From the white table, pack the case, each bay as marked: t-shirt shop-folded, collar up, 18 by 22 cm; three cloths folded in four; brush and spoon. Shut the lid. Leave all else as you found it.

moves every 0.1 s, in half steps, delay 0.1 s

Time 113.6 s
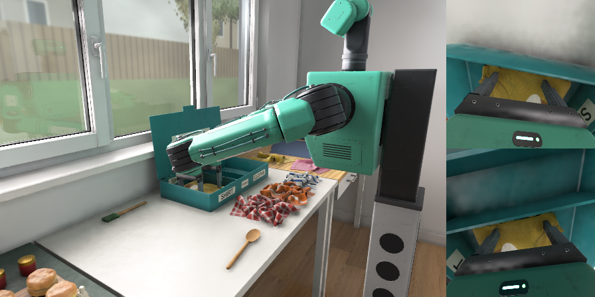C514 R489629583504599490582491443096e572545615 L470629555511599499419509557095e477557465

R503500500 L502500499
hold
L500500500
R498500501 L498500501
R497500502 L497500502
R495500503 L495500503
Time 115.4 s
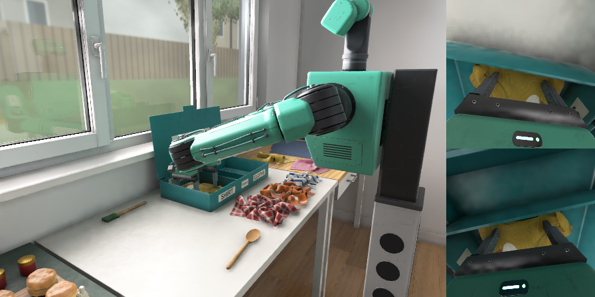C514 R484629586504599490582491443096e569546611 L465629558510599499419509557095e478557469

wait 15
R502500499
R505500497 L504500499
R507500495 L508500497
R509500496 L508500494
R511500495 L510500493
R511500492500500500497 L514500492
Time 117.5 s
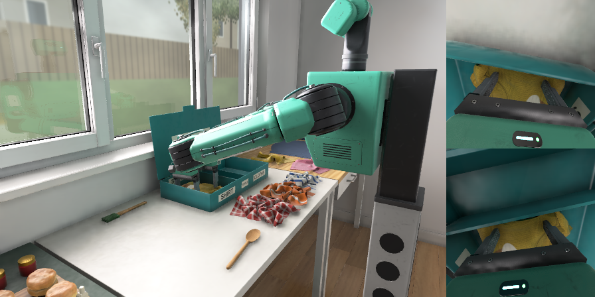C514 R485630586504599491582491443097e570546612 L466629558510599499418509557096e478558468

R513500491500500500509 L515500490
R517498490 L515500490
R517498490 L515500490
R516500488 L516500491
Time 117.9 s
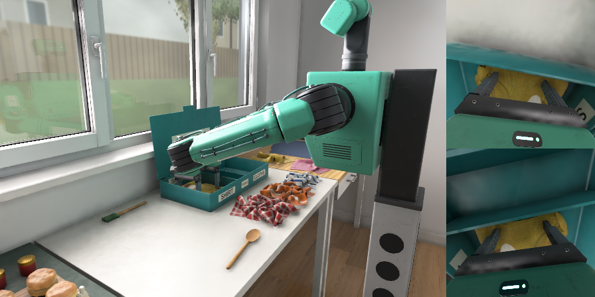C514 R488629584504600491582492443096e572546614 L468629556510599499418509557096e477558465

R515500490 L516500491
R515500490 L515500490
R514498492 L515500490
R514500492 L513500491
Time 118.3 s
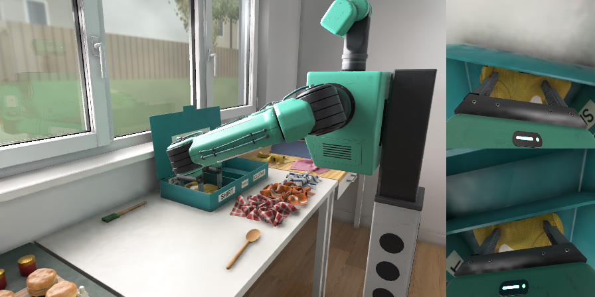C514 R490629582504600491582492443096e573546616 L471629554510599499418509557096e477558463

R511500492 L513498493
R510500493 L513500493
R508498494 L510500493
R508500494 L508498494
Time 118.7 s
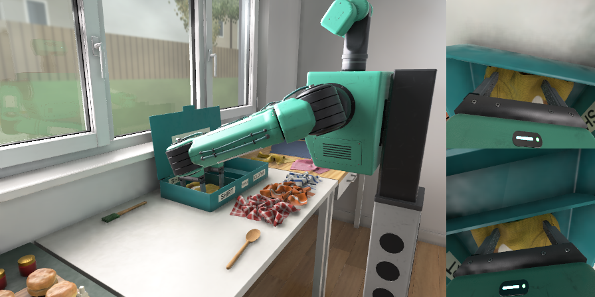C514 R492630581504600491582492443096e574546616 L473629553510599499418509557096e477559462

hold
hold
R504498499
hold
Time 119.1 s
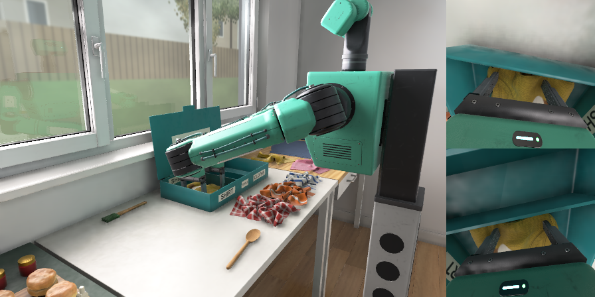C514 R493629580504600491582492443096e574546617 L473629553510599499418509557096e477559461

hold
hold
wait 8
R502490499501502502500 L502492499502500503500
R502480499503502505500 L499484498505500507500
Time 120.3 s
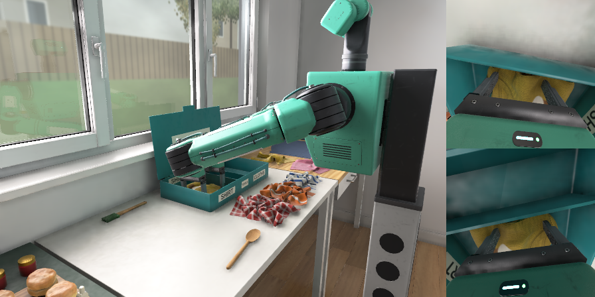C514 R493629580503600491581492442096e575545617 L473629553509600500418508557096e477559461

R500476503506500508500 L494478502506500508500
R495478506507500510500 L495478506507500510500
R492488506508500511500 L495486506508500511500
R493496505508500511500 L495496506508500511500
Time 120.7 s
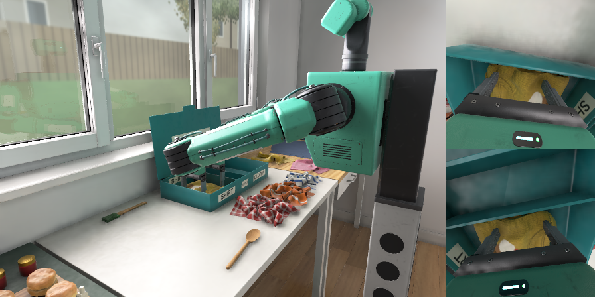C514 R491625581496600496581501442096e576542619 L472625554502600505418499558095e476557458

R497504502507500510500 L497504502507500510500
R498508501506500508500 L500510500506500508500
R501508502
R503502500
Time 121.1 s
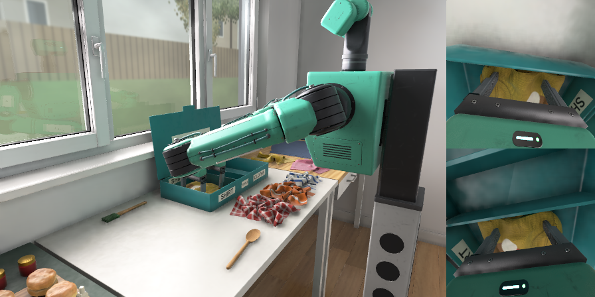C514 R491627582490600500581508442096e577543620 L471627554496600509418492557095e476558457

L501498502
hold
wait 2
R502500499 L502500499
hold
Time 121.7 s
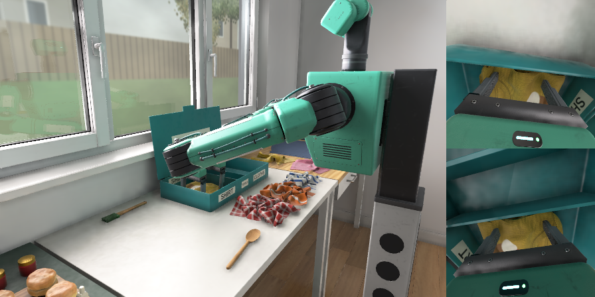C514 R491627582491600500581508442096e577543619 L471627554496600509418492557095e476558457

L503502500
R503500500
L502500499
R503502500 L502500499
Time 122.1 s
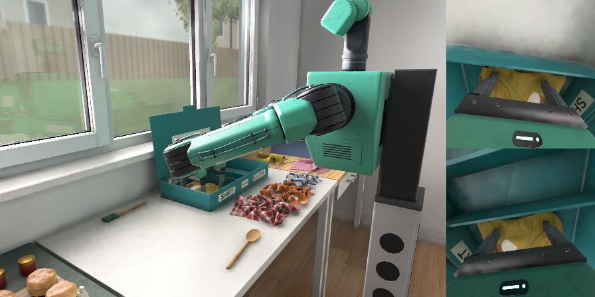C514 R491627582491600500581508442096e577543619 L471627554497600509418492557095e476558457

hold
R503500498 L503500498
R505500497 L505502497
R507500495 L507502495
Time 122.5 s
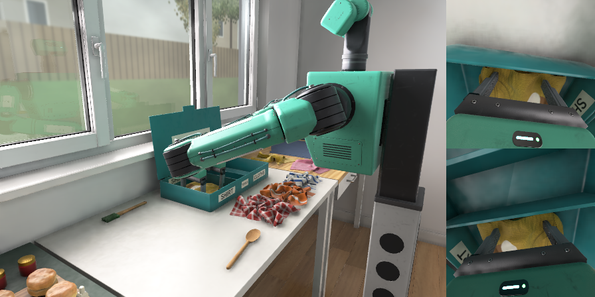C514 R491628582491600500581508442096e577543619 L471628554497600509418492557095e476558457

R507500495 L509500496
R509500496 L511500495
R513500493 L510500493
R511500492 L511500492
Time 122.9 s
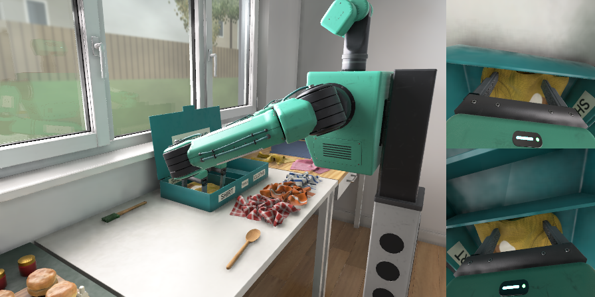C514 R492628581491600500581508442096e577543620 L472628553496600509418492557095e476559456

R511500492 L513500491
R513500491 L513502491
R513502491 L513502491
R511502492 L511500492
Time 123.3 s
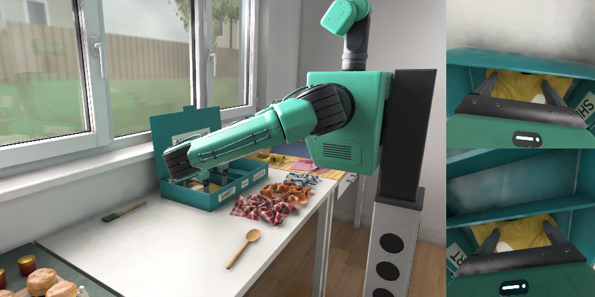C514 R494628579490600500581508442096e578544621 L475629552496600509418492557095e476559454

R511500492 L513500493
R510500493 L511500495
R509500496 L508500494
R508500497 L507500495
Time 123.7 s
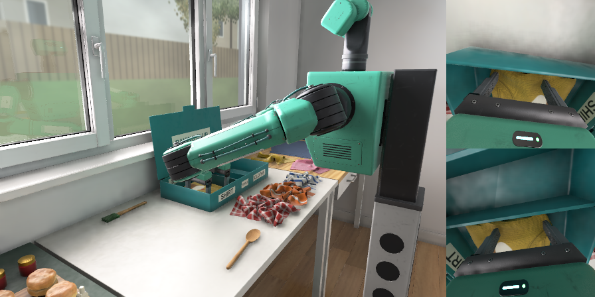C514 R496629578491600500581508442096e579544621 L476629550496600509418492557095e476560453

R506500498 L506500498
R503500498 L504500499
hold
hold
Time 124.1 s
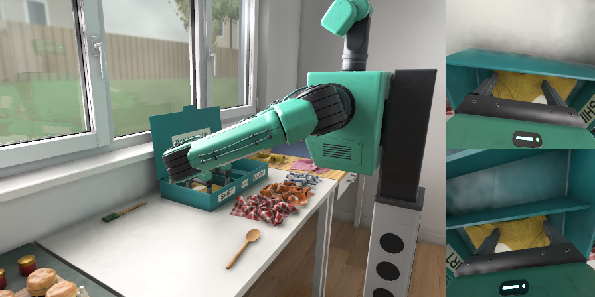C514 R497629577491600500581508442096e579544621 L477629550497600509418492557095e476560453

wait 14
R503490500 L502490499
R503482500 L502480499498502501500
R502472499 L502472499
R502466499499500498500 L502466499499500498500
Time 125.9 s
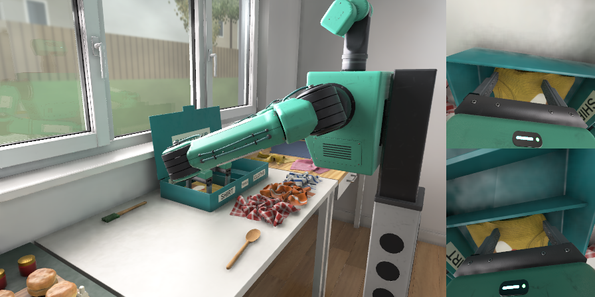C514 R497626577491600500581508442096e579542622 L477626550496600508419492558095e475558453

R503456500498498497500 L500456497498498497500
R504448499497498495487 L502448499497500495487
R508438497495500493500 L507438495495500493500
R513434493495500493486e499468506 L510436490495500493484
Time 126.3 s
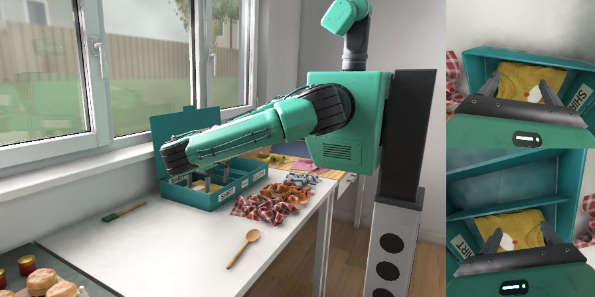C514 R498615577494600498582503443083e580538624 L478615549500600506419497558082e474554453

R517438490497500495500e499466506 L515438487497500495500
R522444489498500497487 L520444483498500497487
R528456485 L525454480
R532464482500500500486 L528464477500500500487
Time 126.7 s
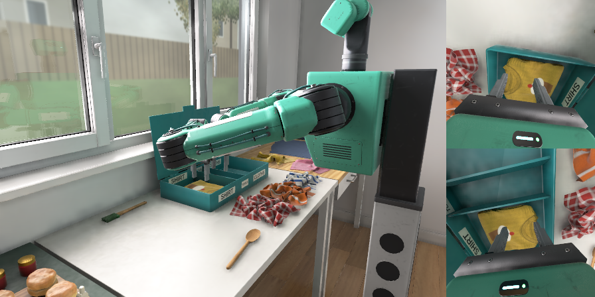C514 R501604575497600496582500443057e581532625 L481604546502600504419499558056e473550452

R532474482 L528474477
R530480483500500500487 L526480479500500500487
R526488484 L523488481
R519490489 L517492486
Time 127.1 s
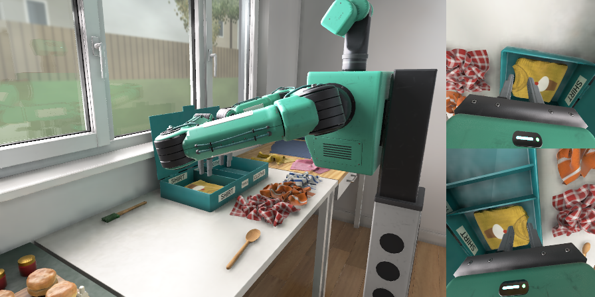C514 R508599571496600496582501443030e584529628 L487599541502600505418499558030e472548447

R511494495 L511494492
R506498498
hold
hold
R497504502499500498500 L498506504499500498500
